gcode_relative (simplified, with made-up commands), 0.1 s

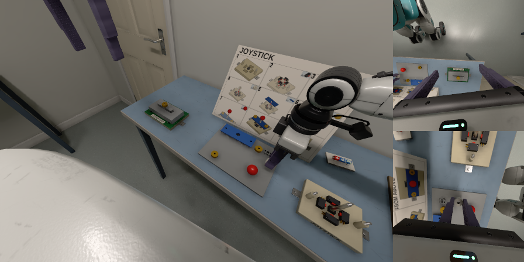R 441 -83 55, 0 0 -100, -97 23 0, 26. L 355 415 330, 0 0 -100, 0 100 0, 128. Base. Camera 140 35 444, 59 30 -75, 45 -89 0

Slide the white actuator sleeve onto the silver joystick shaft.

T1 G91 G1 X-2.6 Y-8.3 Z19.6 A0.0 B0.0 C0.0 S11.9
